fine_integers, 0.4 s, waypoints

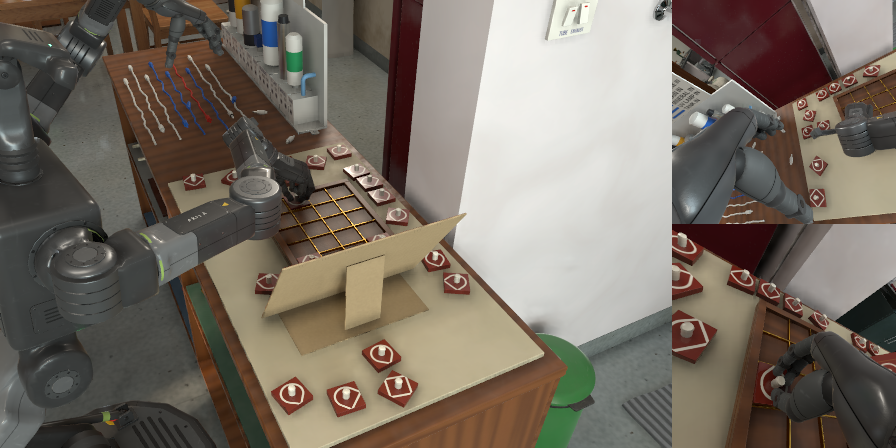R 623 52 53, 6 0 -100, 85 -52 5, 12, tips 15 35 123, 25 64 126, 6 59 124, -10 42 57, -22 41 51. L 468 188 413, 0 0 -100, -100 0 0, 96, tips 15 12 123, 21 -106 124, 4 -106 125, -13 -107 122, -28 -104 102. Base. Camera -90 -966 926, 51 61 -61, 77 -63 1
62335,5190,5302,27126,15219,832,1173,1485,3465,12326,2466,6374,12561,577,5901,12435,-976,4243,5656,-2178,4134,5102,46849,18763,41300,22181,-22193,4,9600,1504,1202,12308,2109,-10565,12424,397,-10619,12530,-1254,-10691,12154,-2813,-10437,10222,0,0,0

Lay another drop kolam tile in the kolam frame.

62357,5207,7310,27241,15277,589,2287,1491,2871,12378,2366,6574,12561,575,6616,12450,-976,4043,6256,-2191,4000,5636,46839,18748,41309,22184,-22197,-18,9600,1504,1202,12308,2108,-10565,12424,397,-10619,12530,-1254,-10691,12154,-2813,-10437,10222,14,-5,0
